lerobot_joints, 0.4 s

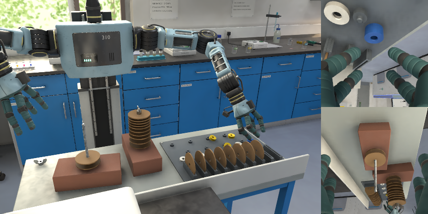R joints 118 56 -116 91 -57 73 38, 522 -230 224, 7 37 -93, -99 17 0, 112, tips 19 -66 131, 19 66 131, -19 66 131, -19 -66 131. L joints 76 81 -98 94 49 -45 -25, 541 530 53, 53 31 -79, -50 87 0, 35, tips 19 25 131, 19 -26 131, -19 -25 131, -19 25 131. Torso joints 678. Base. Camera 1255 -89 534, -87 28 -39, 31 95 0
{"right_j1.pos": 118.4, "right_j2.pos": 55.6, "right_j3.pos": -116.0, "right_j4.pos": 90.9, "right_j5.pos": -57.4, "right_j6.pos": 73.3, "right_j7.pos": 38.3, "right_grip.pos": 100, "right_thumb_x.pos": 18.6, "right_thumb_y.pos": -65.9, "right_thumb_z.pos": 131.1, "right_index_x.pos": 18.6, "right_index_y.pos": 65.8, "right_index_z.pos": 131.2, "right_middle_x.pos": -18.6, "right_middle_y.pos": 65.7, "right_middle_z.pos": 131.2, "right_ring_x.pos": -18.6, "right_ring_y.pos": -65.7, "right_ring_z.pos": 131.2, "left_j1.pos": 76.0, "left_j2.pos": 80.7, "left_j3.pos": -97.6, "left_j4.pos": 93.7, "left_j5.pos": 49.2, "left_j6.pos": -45.5, "left_j7.pos": -25.0, "left_grip.pos": 31, "left_thumb_x.pos": 18.6, "left_thumb_y.pos": 25.2, "left_thumb_z.pos": 130.8, "left_index_x.pos": 18.6, "left_index_y.pos": -25.6, "left_index_z.pos": 130.9, "left_middle_x.pos": -18.6, "left_middle_y.pos": -25.2, "left_middle_z.pos": 131.3, "left_ring_x.pos": -18.6, "left_ring_y.pos": 25.4, "left_ring_z.pos": 131.3, "t1.pos": 678.3, "forward.pos": 0.0, "left.pos": 0.0, "turn_left.pos": 0.0}

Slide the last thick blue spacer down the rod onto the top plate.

{"right_j1.pos": 118.4, "right_j2.pos": 55.6, "right_j3.pos": -116.0, "right_j4.pos": 90.9, "right_j5.pos": -57.4, "right_j6.pos": 73.3, "right_j7.pos": 38.3, "right_grip.pos": 100, "right_thumb_x.pos": 18.6, "right_thumb_y.pos": -65.8, "right_thumb_z.pos": 131.2, "right_index_x.pos": 18.6, "right_index_y.pos": 65.7, "right_index_z.pos": 131.2, "right_middle_x.pos": -18.6, "right_middle_y.pos": 65.7, "right_middle_z.pos": 131.2, "right_ring_x.pos": -18.6, "right_ring_y.pos": -65.7, "right_ring_z.pos": 131.2, "left_j1.pos": 75.3, "left_j2.pos": 80.2, "left_j3.pos": -98.0, "left_j4.pos": 93.0, "left_j5.pos": 48.8, "left_j6.pos": -44.6, "left_j7.pos": -24.5, "left_grip.pos": 31, "left_thumb_x.pos": 18.6, "left_thumb_y.pos": 24.4, "left_thumb_z.pos": 130.7, "left_index_x.pos": 18.6, "left_index_y.pos": -25.7, "left_index_z.pos": 130.9, "left_middle_x.pos": -18.6, "left_middle_y.pos": -24.7, "left_middle_z.pos": 131.1, "left_ring_x.pos": -18.6, "left_ring_y.pos": 25.4, "left_ring_z.pos": 131.3, "t1.pos": 678.3, "forward.pos": 0.1, "left.pos": 0.0, "turn_left.pos": 0.0}
